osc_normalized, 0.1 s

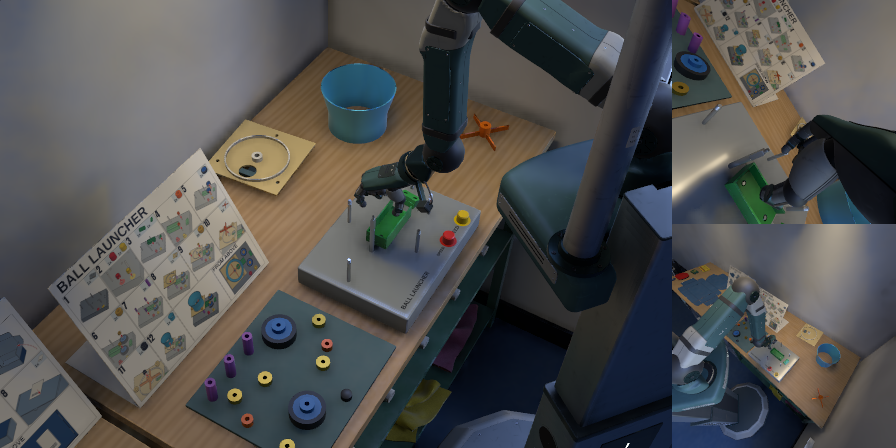R 400 281 1003, 15 -9 -99, 63 78 3, 35, tips 15 12 125, 15 82 126, 6 43 74. Base. Camera -683 785 2249, 63 -24 -74, -35 -94 0

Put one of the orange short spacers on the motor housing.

[-0.086, 0.114, -0.004, 0.021, 0.033, 0.039, 0.26, 0.000, 0.000, 0.000, 0.000, 0.000, 0.000, 0.000, 0.000, 0.000, 0.000, 0.000, 0.000]
